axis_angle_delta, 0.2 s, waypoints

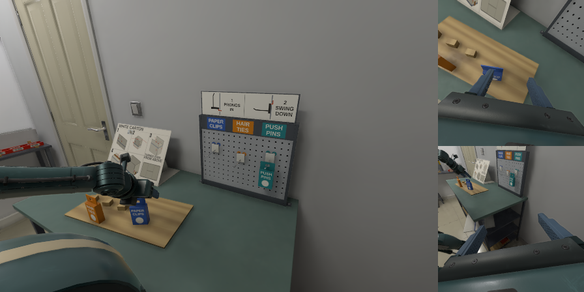R 388 -293 250, 44 85 -28, 89 -38 26, 110. L 327 572 161, 54 43 -72, 62 -78 0, 71. Base. Head 39 21. Camera 101 59 529, 72 59 -36, 64 -77 0

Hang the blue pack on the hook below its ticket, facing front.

right position: 0.0 0.0 0.0
left position: -2.5 2.2 -0.6; rotation: -0.03 -0.33 0.94 2.1
base: 0.0 0.0 0.0
